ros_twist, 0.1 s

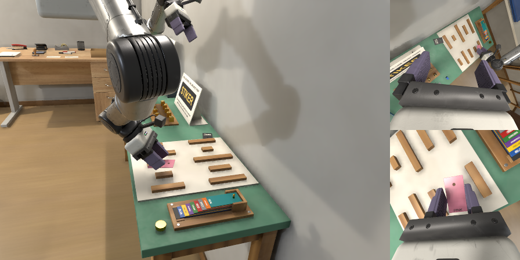R 202 -314 53, 65 -23 -72, -39 -92 -5, 39. L 362 35 372, 29 -61 -74, -67 -68 30, 94. Base. Camera 84 -975 465, 29 86 -42, 95 -29 6

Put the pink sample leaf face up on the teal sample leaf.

right_twist: {linear: {x: 0.145, y: -0.177, z: 0.017}, angular: {x: -0.02, y: 0.18, z: 0.43}}
right_gripper: {position: 0.029}
left_twist: {linear: {x: 0.000, y: 0.000, z: 0.000}, angular: {x: 0.00, y: 0.00, z: 0.00}}
left_gripper: {position: 0.094}
cmd_vel: {linear: {x: 0.000, y: 0.000}, angular: {z: 0.00}}
